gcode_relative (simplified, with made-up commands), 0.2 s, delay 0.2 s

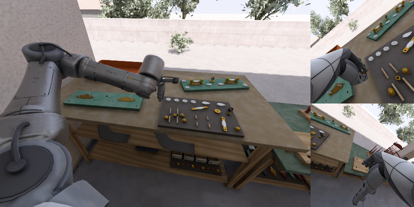R 501 -451 254, 0 0 -100, 100 0 0, 104, tips 9 -10 133, 25 112 135, 7 113 135, -11 113 131. L 593 275 104, 2 -1 -100, -94 -35 -2, 4, tips 17 -39 134, 26 -59 136, 6 -60 135, -11 -46 60. Base. Head 29 39. Camera 129 42 482, 68 38 -63, 49 -87 0

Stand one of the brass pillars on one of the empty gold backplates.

T2 G91 G1 X-12.7 Y46.9 Z0.1 A0.0 B0.0 C0.0 S0.0
